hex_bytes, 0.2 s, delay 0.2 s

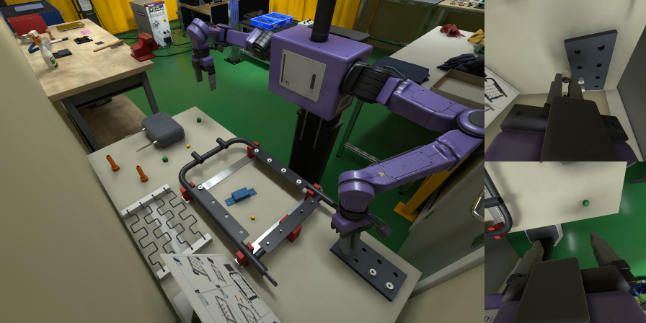R -174 497 965, 0 100 0, -66 0 75, 94. L 297 658 275, 11 94 -33, 95 0 31, 16. Base. Camera 750, -1 73 69, 100 2 0

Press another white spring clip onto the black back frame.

8008008008008008000008F859F70288B7EE9A3FFF800800800
